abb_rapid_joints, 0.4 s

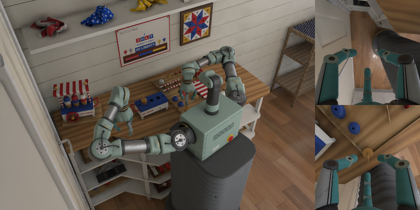R joints 103 43 -96 129 -114 104 40, 378 -171 136, 0 0 -100, -98 -22 0, 56, tips 0 -36 147, 31 18 147, -31 18 147. L joints 135 71 -100 128 -108 134 -54, 304 337 280, 0 0 -100, 42 -91 0, 60, tips 0 38 147, 33 -18 146, -33 -19 147. Torso joints 321. Base. Camera -633 795 1395, 59 -43 -68, -62 -79 -4
T_ROB_R: MoveAbsJ [103.1,43.2,-96.3,129.0,-113.8,104.2,39.7], vmax, fine, tool0;
T_ROB_R: g_MoveTo 55.5;
T_ROB_R: Set_thumb [0.0,-35.8,146.9];
T_ROB_R: Set_index [30.9,17.7,146.8];
T_ROB_R: Set_middle [-31.1,18.0,146.7];
T_ROB_L: MoveAbsJ [134.5,71.1,-99.6,128.3,-108.2,134.5,-54.3], vmax, fine, tool0;
T_ROB_L: g_MoveTo 59.6;
T_ROB_L: Set_thumb [0.0,38.0,146.7];
T_ROB_L: Set_index [32.8,-18.4,146.2];
T_ROB_L: Set_middle [-32.6,-19.0,146.6];
Set_torso [321.4];
Set_base [0.0,0.0,0.0];

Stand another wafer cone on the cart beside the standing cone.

T_ROB_R: MoveAbsJ [100.2,43.1,-97.7,129.4,-116.6,102.4,41.1], vmax, fine, tool0;
T_ROB_R: g_MoveTo 55.8;
T_ROB_R: Set_thumb [0.0,-35.9,146.9];
T_ROB_R: Set_index [31.0,17.5,146.8];
T_ROB_R: Set_middle [-30.7,18.0,146.7];
T_ROB_L: g_MoveTo 59.8;
T_ROB_L: Set_thumb [0.0,38.3,146.0];
T_ROB_L: Set_index [33.2,-18.5,146.3];
T_ROB_L: Set_middle [-32.8,-18.5,146.3];
Set_base [0.1,0.0,0.0];
